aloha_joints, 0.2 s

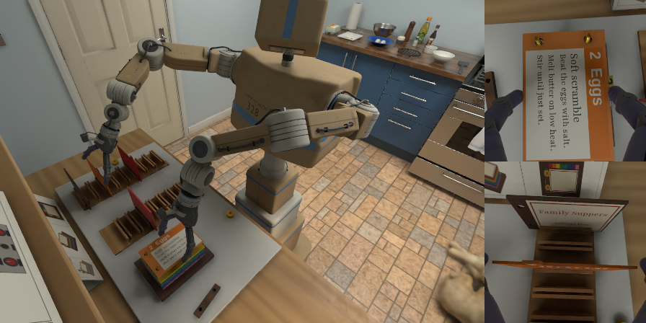R joints 106 39 -126 78 -37 -8 -139, 619 -368 112, 61 0 -79, 0 -100 0, 126, tips 0 -92 134, 0 91 135. L joints 107 -8 -127 61 -53 4 -106, 585 82 112, 48 2 -87, 0 -100 -2, 98, tips 0 58 146, 0 -56 146. Torso joints 549. Base. Camera 743 479 786, -55 -50 -67, -70 72 4
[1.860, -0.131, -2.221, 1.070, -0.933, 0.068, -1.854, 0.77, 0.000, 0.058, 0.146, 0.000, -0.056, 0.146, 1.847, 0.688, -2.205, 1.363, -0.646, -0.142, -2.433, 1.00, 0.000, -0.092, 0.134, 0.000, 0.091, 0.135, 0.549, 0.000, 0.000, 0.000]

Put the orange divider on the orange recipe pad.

[1.860, -0.127, -2.221, 1.076, -0.931, 0.063, -1.852, 0.66, 0.000, 0.052, 0.147, 0.000, -0.047, 0.147, 1.839, 0.688, -2.205, 1.362, -0.639, -0.145, -2.435, 1.00, 0.000, -0.092, 0.135, 0.000, 0.091, 0.135, 0.549, 0.000, 0.000, 0.000]
